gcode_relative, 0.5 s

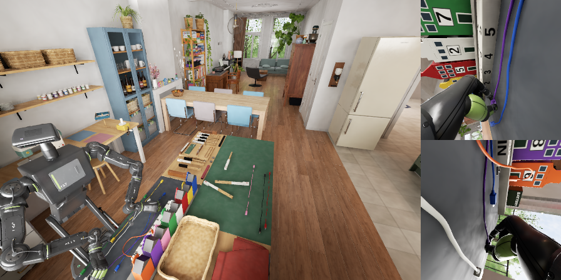R 531 -267 12, 9 -79 -61, 99 10 2, 0, tips 14 37 124, 16 59 126, 7 43 65, -10 40 59, -21 40 53. L 524 239 12, -15 76 -63, -98 -20 -1, 0, tips 15 -37 124, 16 -59 126, 7 -44 66, -10 -41 59, -21 -40 53. Base. Camera 1247 -374 1077, -37 78 -51, 91 42 -2

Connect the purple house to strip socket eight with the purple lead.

T1 G91 G1 X-0.6 Y-0.1 Z8.2 A0.0 B0.0 C0.0 S0.5
T1 M100 (thumb) 0.4 -3.5 2.1
T1 M100 (index) -0.5 3.0 1.8
T1 M100 (middle) 0.0 1.1 -0.9
T1 M100 (ring) 0.1 1.0 -0.9
T1 M100 (little) -0.6 0.9 -1.0
T2 G91 G1 X-0.7 Y-0.6 Z8.5
T2 M100 (thumb) -0.1 1.4 1.0
T2 M100 (index) -1.0 -1.9 0.9
T2 M100 (middle) 0.1 -0.2 -2.8
T2 M100 (ring) 0.0 -0.8 -1.5
T2 M100 (little) -0.4 -1.0 -1.3
